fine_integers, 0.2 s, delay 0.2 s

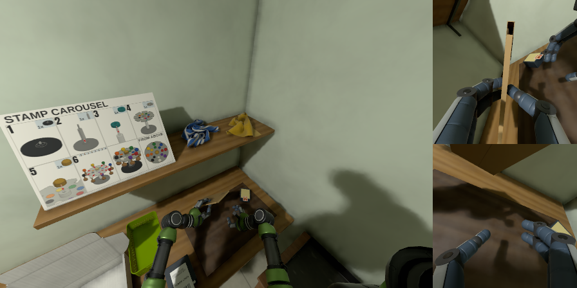R 563 -164 95, 74 31 -60, 61 -68 41, 52, tips 0 -33 145, 12 36 147, -12 35 147. L 595 -28 188, 74 -64 -20, -56 -43 -71, 1, tips 0 10 145, 12 -9 147, -12 -9 146. Base. Camera 121 -12 945, 81 -10 -58, -13 -99 0
56330,-16447,9475,24657,12207,13824,5174,0,-3308,14539,1152,3633,14691,-1151,3519,14668,59511,-2794,18843,-17329,16422,-19400,132,0,959,14497,1152,-894,14666,-1152,-872,14648,0,0,0

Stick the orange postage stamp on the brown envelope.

58425,-20451,8866,21189,12195,11988,1829,0,-1797,14541,1152,1690,14699,-1152,1720,14675,60334,-3714,18963,-8073,19115,-14939,0,0,-882,13584,1151,551,14015,-1151,555,14006,5,-4,-2
